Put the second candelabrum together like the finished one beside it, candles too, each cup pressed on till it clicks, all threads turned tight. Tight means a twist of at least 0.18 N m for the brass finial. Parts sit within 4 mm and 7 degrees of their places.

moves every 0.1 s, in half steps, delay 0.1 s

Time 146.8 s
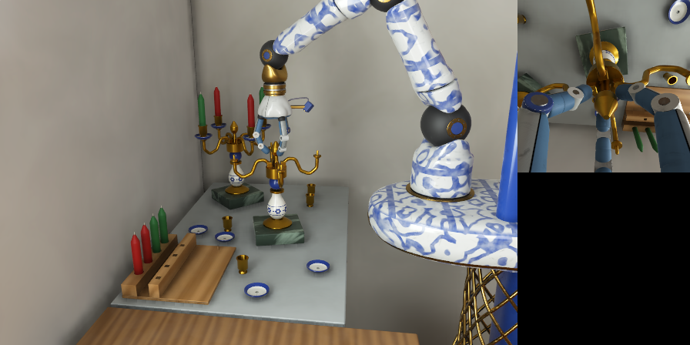C518 R510588565500600500460500408032t500476646i521512647m479512647e573489528

R500500500500386500500
R500500500501386502500
R501500502501384502500
R501498502500384500500
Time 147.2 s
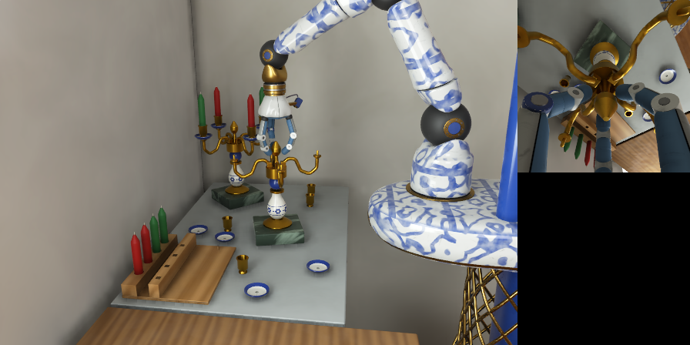C518 R510588566500600500541500409032t500476646i521512647m479512647e574488531

R500500500500392500500
R500500500498430501500
hold
R500500500500496500500
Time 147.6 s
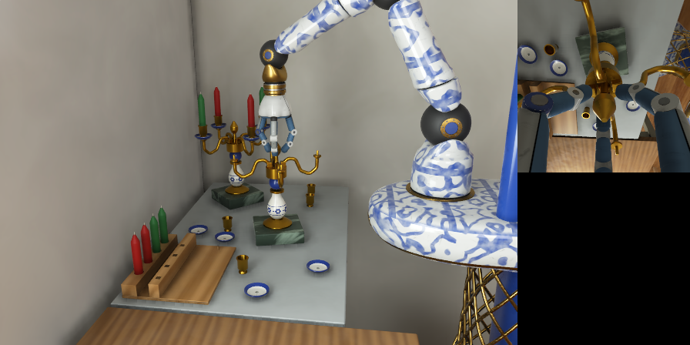C518 R510588566500600499581499441032t500476646i521512647m479512647e575488533

hold
hold
Rt500502501i497498500m503499500
Rt500504501i495497500m505498500
Rt500505500m505498500
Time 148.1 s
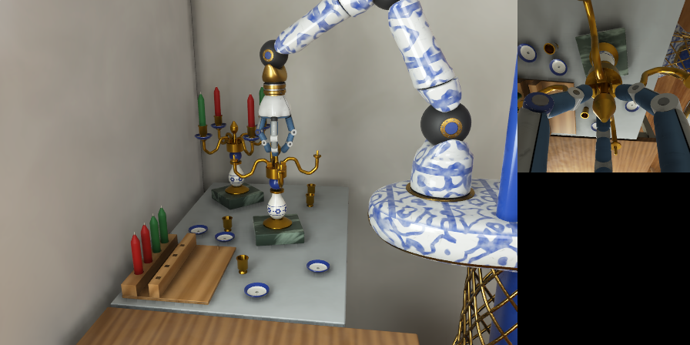C518 R510588566500600500581499441028t500478647i519511647m480511647e575488533

Rt500506500i495497500m501500500
Rt500506500i497498500m500500499
Rt500501500i498499499m503499499
Rt500507496i489493494m514492494
Rt500513493i482489489m522488489
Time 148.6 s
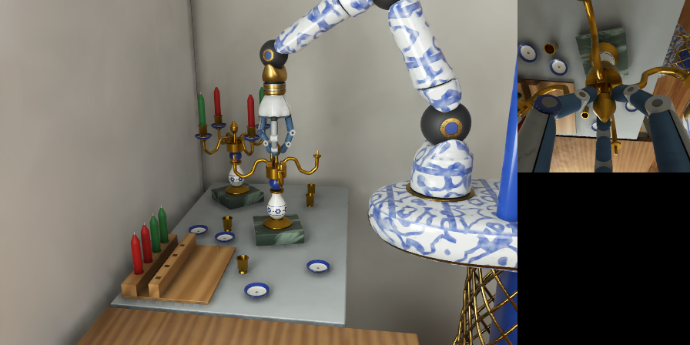C518 R510588566500600500581499441023t500482647i516509647m481511647e575488533

R500500500500508500500t500514492i481489488m522488488
R500498500500544500500i480490488e497502488
R500498500500582500500t500514493
R500498500500602500500t500515492i478490487m522486487
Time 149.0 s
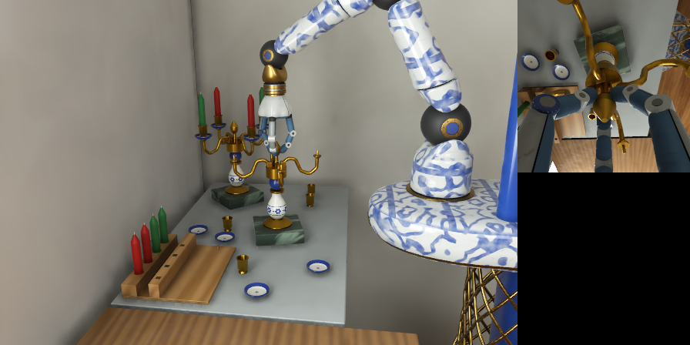C518 R510588566500600500560500420021t500483646i516508646m482511647e574489531

R500498500500608500500t500517491i475489485m524485485
R498498501499608498500t500519490i473488483m526484483
R498498501499608498500
R498498501500608500500e490504478
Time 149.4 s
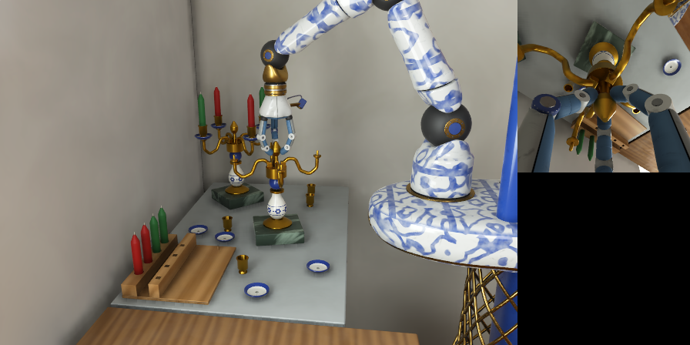C518 R511588565500600499487499401020t500484646i516508646m483511647e573489529

R497498502502608499500
R497498502501608497500
R497498502499608498500
R495498503500608500500t500518490i472490483m524483484
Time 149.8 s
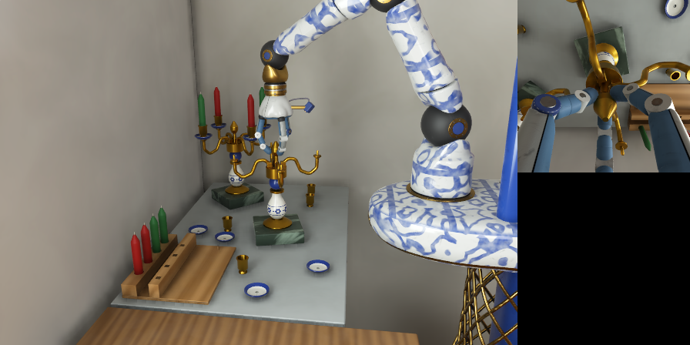C518 R511588565501600499421500439020t500484646i517507647m484511646e571490525

R496498505500608500500
R496498505500610500500i471491483e486508476
R496498505502604499500
R497498506502582499500i470492483m523483485
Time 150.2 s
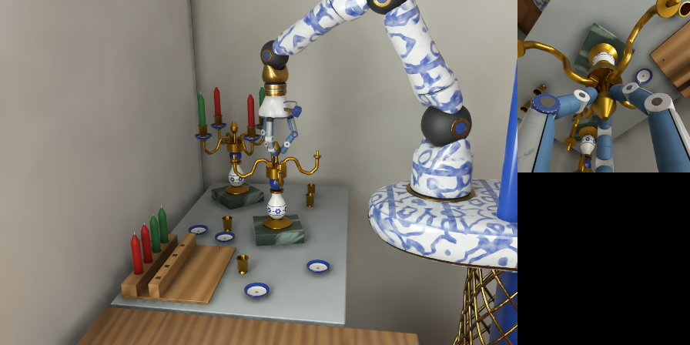C518 R510588565501600499401501511020t500483646i517507647m484510646e569491520

R497498506500558500500
R498498508500546500500
R497498506500542500500t500520489i470493482
R499498505500542500500m522482485
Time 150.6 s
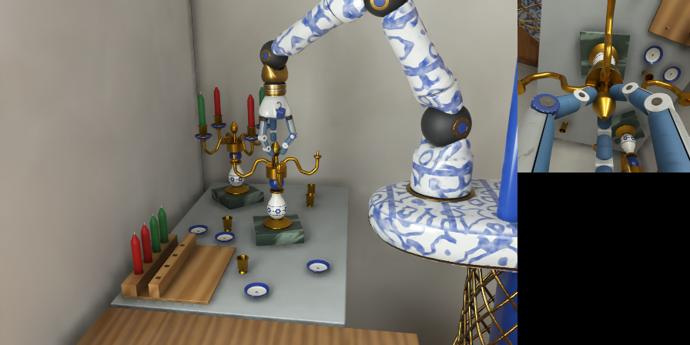C518 R510588565501600499411501546020t500483646i517506647m484510646e568492518

R500498507501542502500
R500498507502542499500i469494482e491508484
R500498507502538499500
R500498507500524500500
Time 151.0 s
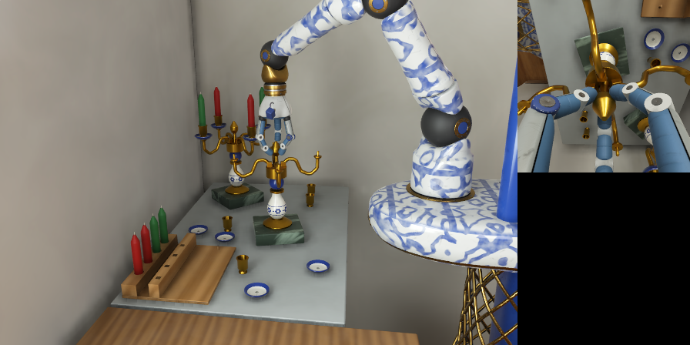C518 R510588565501600500428501570020t500483646i517506646m484510646e566493515

R500498507501510502500t501520489i469495482m521481485
hold
hold
hold
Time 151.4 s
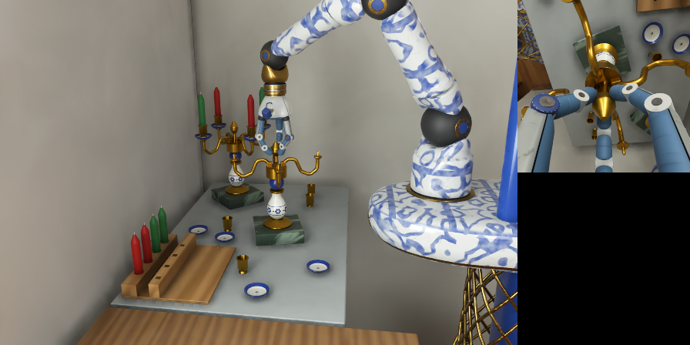C518 R510588565500600500431500573020t500482646i516507646m484510646e566493515

R500498507500516500500
R500498507500532500500
R500498507500540500500t501520489i469496482m521481485
R500498507500542500500
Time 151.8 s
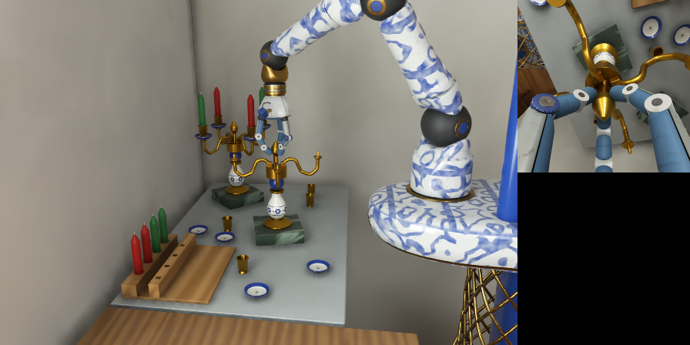C518 R510588565500600499445501584020t500482646i516508646m483510646e565494514

R500498507500542500500
R501498506502542499500e488510484
R501498506502542499500
R501498506500540500500
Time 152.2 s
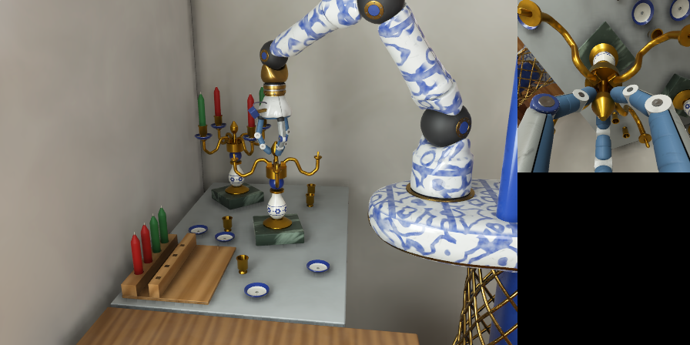C518 R510588565500600500472500596020t500482646i515509646m483509647e563496511

R502498508500540500500
R501498506500542500500
R501498506500542500500t501521489i471494483m521481485
R501498506500538500500
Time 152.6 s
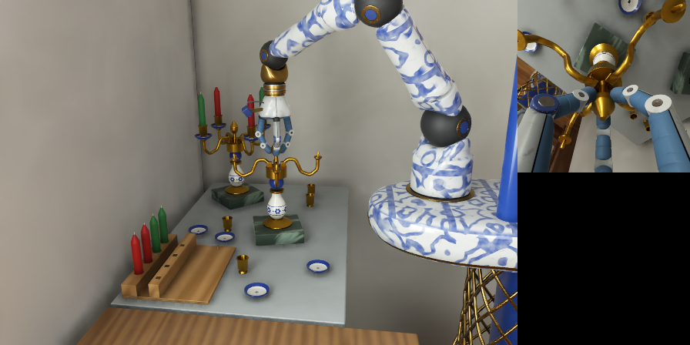C518 R510588565500600499501501600020t500482646i515509646m483509646e562497509

R503498505502526499500
hold
hold
hold
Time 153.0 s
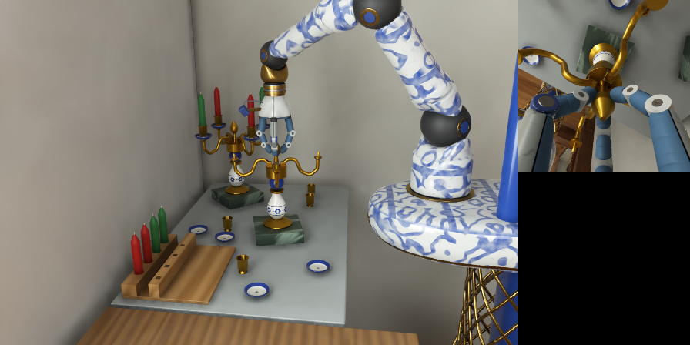C518 R510588565500600500511500599020t500482646i515508646m483510647e561498508

R501498506500518500500e490510492
R501498506500536500500
R503498505500546500500
R503498505499544498500
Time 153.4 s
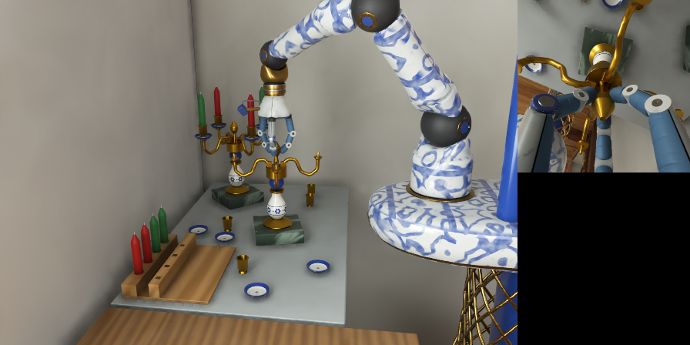C518 R510588565500600500531500595020t500482646i515508646m484511647e560500506

R503498505499528498500t501521489i471494484m520478485
R502498503500512500500
Rt501521489i471496484m519477484
hold
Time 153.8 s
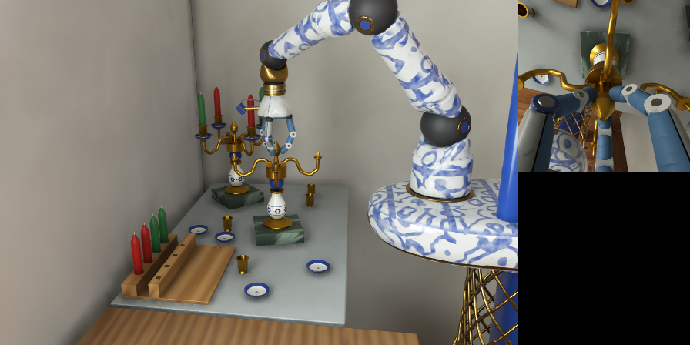C518 R510588565500600499542501591020t500482646i515507646m484511647e559501505

hold
Rt501521488m519476484
hold
hold
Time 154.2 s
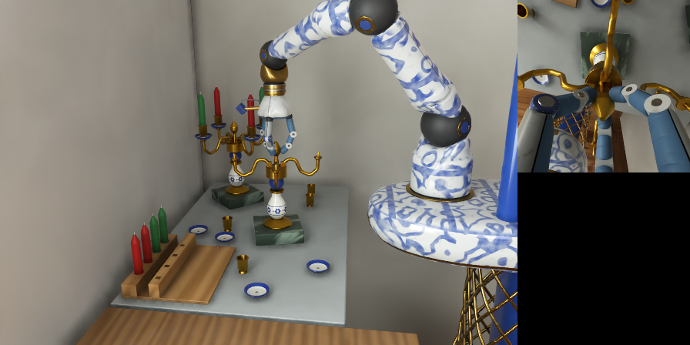C518 R510588565500600499542500591020t500482646i515507646m483511647e559501505

hold
Rt501521489m518475484
hold
hold
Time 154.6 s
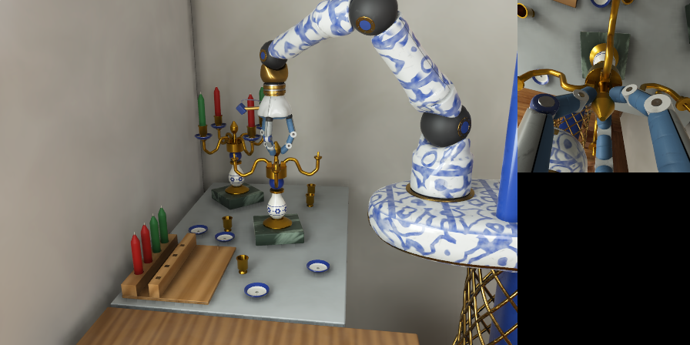C518 R510588565500600500542500591020t500482646i515507646m483510647e559501505

Rt501521488i471497484
hold
hold
hold
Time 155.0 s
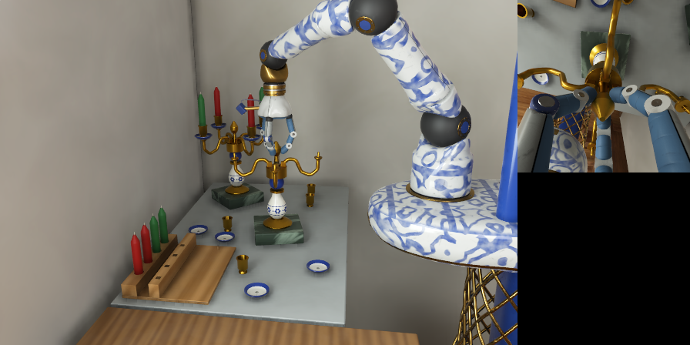C518 R510588565500600500542500591020t500482646i514508646m483510647e559501505

Rt501521488m519475483
hold
hold
hold
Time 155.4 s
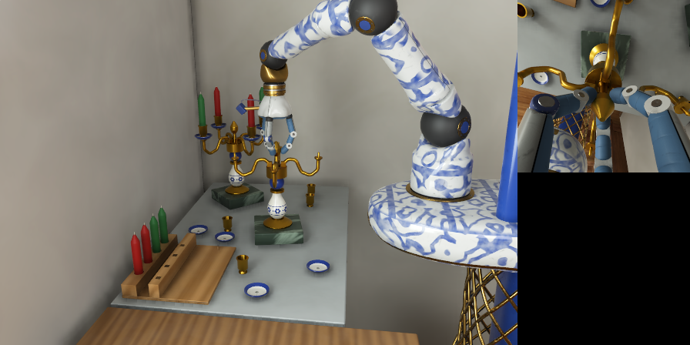C518 R510588565500600500542500591020t500482646i514509646m482509647e559501505

Rt501521489i473495485
hold
hold
hold
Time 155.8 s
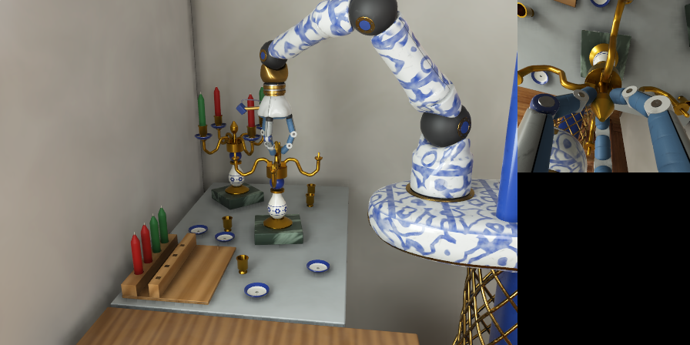C518 R510588565500600500542500591020t500482646i513509646m481509647e559501505

hold
hold
Rt501512494i486495493m514488492
Rt500501500i499499500m502499500
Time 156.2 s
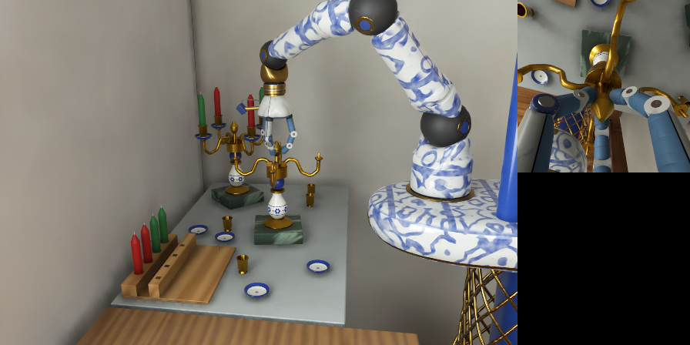C518 R510588565500600500542500591020t500482646i513509646m481509647e559501505

Rt500499500i501500500m500501500
R501494502t500499500i501501500m499500500
R500474500t500499499i501501499m498500499
R500450500t500498499i501502499m498501499
